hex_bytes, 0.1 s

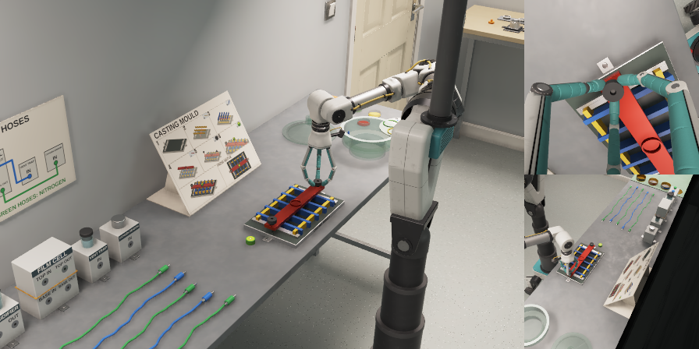R 193 1236 2062, -1 100 0, -10 0 -99, 23, tips 0 -16 198, 19 5 199, -13 12 198. Base. Camera 1298, 0 51 86, 100 0 0

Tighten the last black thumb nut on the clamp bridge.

7FF7FB7FB8038019D8CAC800800800800800800800800800800800800
